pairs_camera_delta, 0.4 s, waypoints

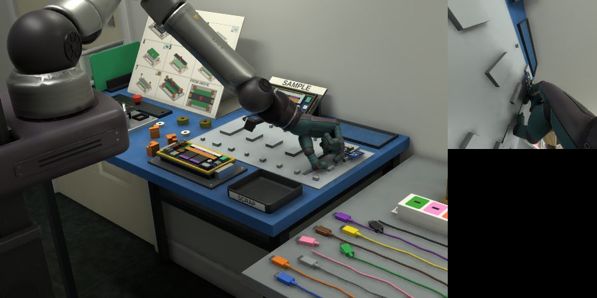R 239 39 1336, 44 89 -12, 77 -31 55, 13, tips 17 27 106, 17 66 107, 6 43 65, -10 39 58, -21 39 53. Base. Camera 617, -8 -90 -42

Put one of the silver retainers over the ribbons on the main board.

position x=-17 y=-15 z=-2 rotation rx=+1.1 ry=-0.8 rz=+1.0 grip=-13 thumb thumb_x=+0 thumb_y=+2 thumb_z=-1 index index_x=+1 index_y=-5 index_z=-2 middle middle_x=+0 middle_y=+1 middle_z=-2 ring ring_x=+0 ring_y=+2 ring_z=-2 little little_x=+0 little_y=+1 little_z=-1 | base forward=+0 left=+0 turn_left=+0.0
